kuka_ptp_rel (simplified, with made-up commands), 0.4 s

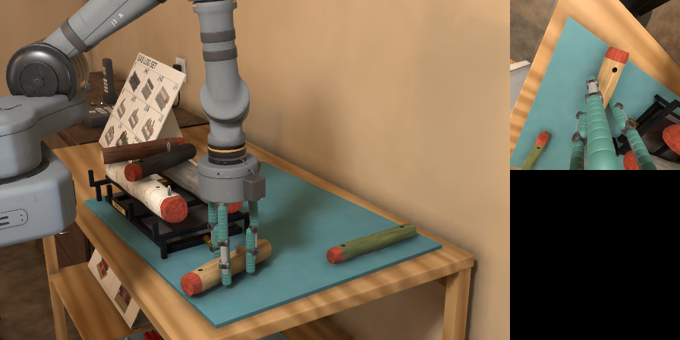R joints -43 73 44 132 -4 5 75, 415 -31 33, 0 0 -100, -98 22 0, 51. Torso joints 840. Base. Camera -38 -947 562, 46 83 -32, 87 -49 -2

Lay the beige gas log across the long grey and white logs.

PTP_REL {A1 1.80, A2 -4.10, A3 -13.05, A4 3.37, A5 -0.48, A6 11.04, A7 -27.63}
GRIP(41.7)
SET_torso({t1 -1.4})
